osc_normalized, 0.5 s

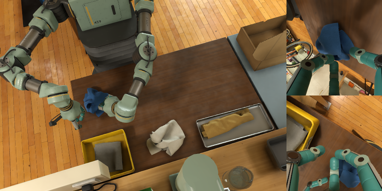R 560 -249 925, 10 0 -100, -100 0 -10, 16, tips 0 -28 147, 8 5 147, -9 5 147. L 498 -119 887, -58 -40 -71, 58 41 -71, 23, tips 0 41 147, 8 -4 147, -7 -5 147. Base. Camera 1003 17 1953, -42 5 -91, 27 96 -7

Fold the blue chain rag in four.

[0.000, 0.000, 0.000, 0.000, 0.000, 0.000, 0.77, 0.000, 0.000, 0.000, 0.000, 0.000, 0.000, 0.000, 0.000, 0.000, -0.038, -0.080, -0.118, 0.000, 0.000, 0.000, 0.69, 0.000, 0.000, 0.000, 0.000, 0.000, 0.000, 0.000, 0.000, 0.000, 0.000, 0.000, 0.000]
